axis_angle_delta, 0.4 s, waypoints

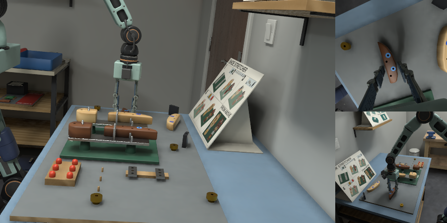R 525 4 851, 0 0 -100, 99 -10 0, 46. Base. Camera 541 -1418 1229, 10 96 -25, 99 -7 10

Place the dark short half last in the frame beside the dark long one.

position: 0.0 0.0 -0.1; rotation: -0.20 -0.97 0.12 0.1; gripper: 2.4
